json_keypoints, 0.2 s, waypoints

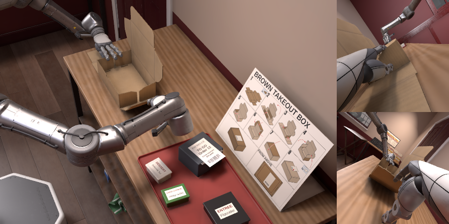R 669 -324 95, 2 47 -88, 3 88 47, 60, tips 10 -1 134, 16 102 137, 7 47 80, -11 44 71. L 658 163 -4, -4 -58 -82, -5 82 -57, 59, tips 26 -88 116, 37 -157 101, 6 -170 105, -25 -160 100. Base. Camera 162 -1462 1333, 32 64 -70, 89 -45 -1
{"right": {"points": [666.2, -380.9, 200.7, 667.1, -359.3, 76.1, 669.9, -289.1, 113.8], "thumb": [10.1, -1.4, 133.6], "index": [16.1, 101.9, 136.7], "middle": [6.7, 47.3, 80.3], "ring": [-10.7, 43.5, 71.4]}, "left": {"points": [662.0, 231.9, 93.5, 655.5, 195.0, -27.2, 659.7, 130.3, 18.3], "thumb": [26.3, -88.0, 116.2], "index": [36.9, -157.3, 100.9], "middle": [6.1, -169.6, 105.2], "ring": [-25.1, -159.9, 100.1]}, "base": [0.0, 0.0, 0.000]}

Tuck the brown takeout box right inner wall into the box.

{"right": {"points": [667.3, -347.8, 200.8, 668.4, -320.3, 78.3, 670.9, -256.3, 114.8], "thumb": [11.1, 3.7, 133.7], "index": [16.1, 99.2, 135.1], "middle": [6.7, 47.4, 80.6], "ring": [-10.4, 43.5, 71.6]}, "left": {"points": [662.6, 229.9, 88.1, 654.5, 195.1, -32.8, 659.4, 130.9, 10.1], "thumb": [26.0, -88.2, 116.4], "index": [38.2, -153.6, 105.1], "ring": [-28.5, -152.6, 108.3]}}
